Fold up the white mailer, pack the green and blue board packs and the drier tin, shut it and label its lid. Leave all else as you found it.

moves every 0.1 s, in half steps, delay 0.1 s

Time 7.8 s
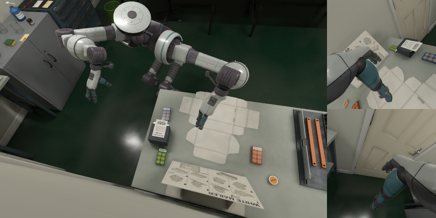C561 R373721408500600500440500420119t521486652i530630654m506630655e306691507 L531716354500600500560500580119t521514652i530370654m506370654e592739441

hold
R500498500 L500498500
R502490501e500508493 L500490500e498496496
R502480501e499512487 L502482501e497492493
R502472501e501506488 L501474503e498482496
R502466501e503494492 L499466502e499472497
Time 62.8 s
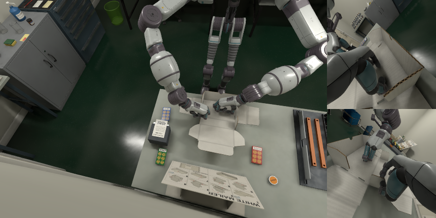C561 R530755371509598481596487475000t522547632i532566635m509554582e461648472 L569770382493597477597501474022t524472632i526413632m508446591e698701430

R520506549481500504500
R520514549481500504500
R518522548481502504500t505513494i498487491m500502499
R518530545482502505500
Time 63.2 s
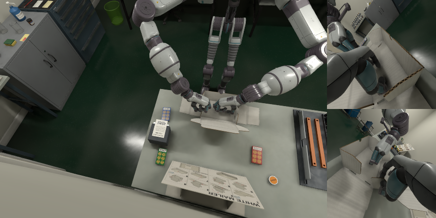C561 R532756380504594466596486475000t523547632i532566635m509554579e454645480 L569770382493597477597501474022t524472632i526413632m508446591e698701430

R516534537486500503500
R513532523
R508526510
R506518502
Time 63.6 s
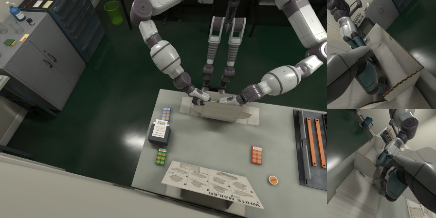C561 R534760385503591459596486475000t523547632i531566635m509556579e451647483 L569770382493597477597501474022t524472632i526413632m508446591e698701430

hold
hold
Rt505513494
L504524501t501498501i500501502
L506508502t501493500i500505501m500500497
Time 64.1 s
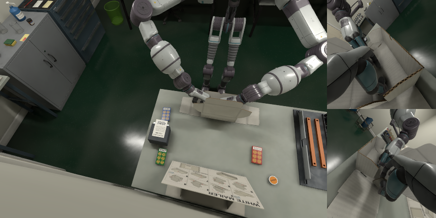C561 R534760386503591460596486475000t524547632i531566635m509556579e451647483 L569770382493597477597501474022t523472632i525413632m508446591e698701430

L509476508t502488498i501510499m500500496
L511434517t502487497i502511498e524466497
L509412518505494503500t501489497i501510498m500500496e527460496
L506432516516484508500t500492499i501507499m500500496e524476504
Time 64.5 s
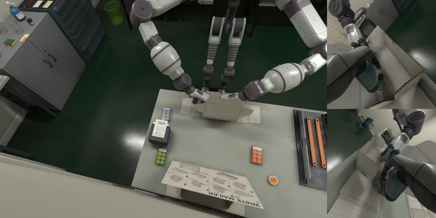C561 R535761385503592460596486476000t525548632i531565634m509556579e452647483 L571759385493597477597501476003t526458629i527424631m508446587e702696429

L504456508524478511500t499509504i499494505m500500506
L503464499524476514500t498510504
Rt505513494 L503472499523478513500t499509503
L502486501514486507500
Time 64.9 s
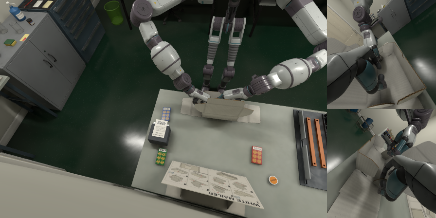C561 R535761385503592460596486476000t525548632i531565634m509556579e452647483 L571749387486599493599514494012t524465633i526419636m508446593e707695432

hold
hold
L500504500
R500500500 L500500500
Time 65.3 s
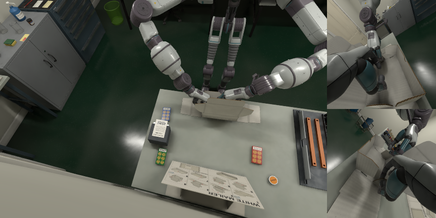C561 R534761385503592460596486476000t525548632i531565634m509556579e452647483 L571749387486599494599514495013t524465633i526419636m508446593e707695432

hold
R500502500
hold
hold
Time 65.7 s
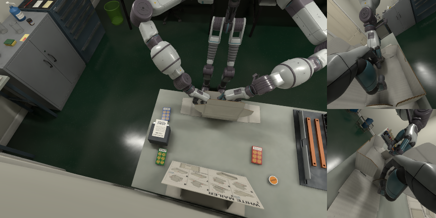C561 R534760385503592460596486476000t525548632i531565634m509556579e452647483 L571749387486599494599514495013t524465633i526419636m508446593e707695432

R499508502 L502490501508490506500
R499512504 L502478504519482511500
L508472503524478514500
R499508502 L513470499524476514500
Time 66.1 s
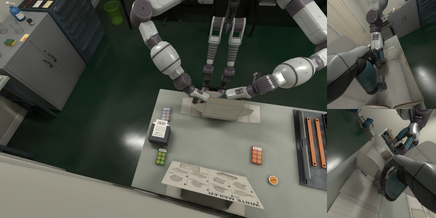C561 R534761386503592460596486476000t525548632i531565634m509556579e451648483 L572745388480598503598520508013t524465633i526419636m508446593e710695434

Rt506513494 L519474496524474514500
L526478493526474515500
L534490492526474515500
L538496489526474515500
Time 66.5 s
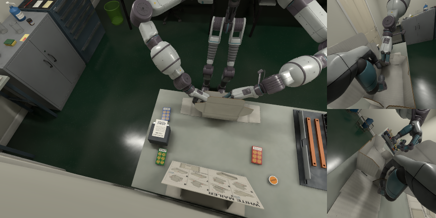C561 R534761386503592460596486476000t525548632i531565634m509556579e451648484 L577739388468593515592527530013t524465633i526419636m508446593e717695439

L537506491526476515500e539502531
L537508488524476514500
L536512490524474514500
L537512491524474514500
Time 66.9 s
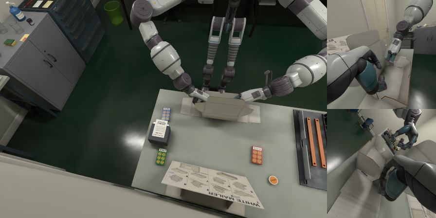C561 R534761386503592460596486476000t525548632i531565634m509556579e451648484 L584740386454586524581529551013t524465633i526419636m508446593e725696446

L537512491526474515500
L538510489526474515500
L537512491524476514500
L536512490524476514500
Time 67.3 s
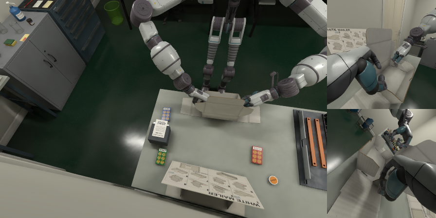C561 R534761386503592460596486476000t525548632i531565634m509556579e451648484 L591742385440575529567526570013t524465633i526419636m508446593e732697453

L536512490524474514500
L537512491526474515500
L536510493526474515500
L537510491524474514500e526490527
